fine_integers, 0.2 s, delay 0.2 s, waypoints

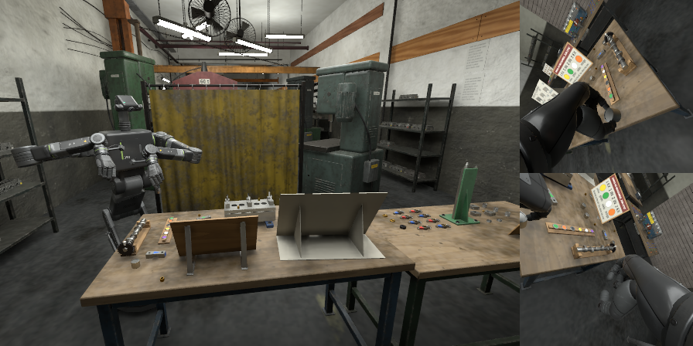R 402 -250 232, 0 -17 -98, 100 4 0, 11, tips 17 29 106, 17 66 108, 6 43 74, -10 40 66, -21 39 60. L 446 -27 153, 13 22 -97, -87 50 0, 14, tips 16 -26 124, 15 -66 125, 7 -45 63, -10 -42 56, -22 -42 51. Base. Camera 1775 -601 590, -66 70 -26, 73 68 -1
40193,-24967,23211,20837,21761,-1860,1098,1737,2855,10609,1748,6593,10774,645,4312,7403,-979,4010,6587,-2137,3875,5972,44551,-2651,15327,-14614,25202,1810,1417,1587,-2637,12383,1549,-6569,12525,666,-4538,6278,-1010,-4250,5603,-2197,-4214,5096,0,0,0

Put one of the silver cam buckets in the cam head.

40207,-25015,23193,20736,21761,-1894,1166,1735,2848,10610,1745,6616,10750,645,4320,7320,-982,4017,6572,-2116,3876,5973,44588,-2666,15319,-14488,25262,1884,1,1631,-3791,12128,1722,-5495,12236,667,-4451,6275,-1056,-4194,5653,-2161,-4222,5105,3058,10342,-930
